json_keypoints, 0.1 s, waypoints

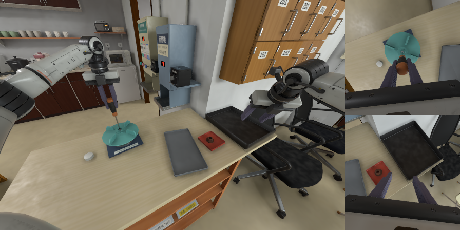R 681 -140 230, 49 8 -87, 16 -99 0, 66. L 504 507 249, 0 0 -100, 64 -77 0, 28. Base. Camera 151 33 531, 77 32 -56, 38 -92 0
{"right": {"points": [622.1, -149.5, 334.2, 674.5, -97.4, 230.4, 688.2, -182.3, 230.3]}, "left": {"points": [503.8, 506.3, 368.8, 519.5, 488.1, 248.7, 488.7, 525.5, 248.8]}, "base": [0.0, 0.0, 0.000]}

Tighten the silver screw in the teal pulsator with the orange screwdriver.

{"right": {"points": [622.8, -148.7, 334.0, 675.2, -96.7, 230.1, 688.9, -181.6, 230.1]}, "left": {"points": [505.2, 507.9, 363.9, 514.4, 490.9, 243.9, 495.0, 524.2, 243.9]}}
